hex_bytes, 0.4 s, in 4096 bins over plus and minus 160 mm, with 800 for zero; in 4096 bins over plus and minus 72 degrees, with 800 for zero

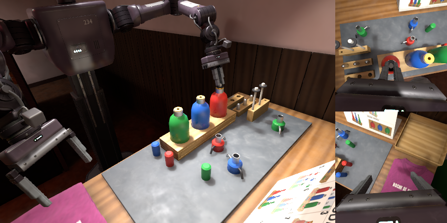R -250 330 284, 42 89 -16, -36 0 -93, 110. L 200 361 786, 17 91 -37, -90 0 -43, 13. Base. Camera 585, -4 53 85, 100 8 0

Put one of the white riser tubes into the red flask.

8008008008008008000007FB801816800800800ECA800800800
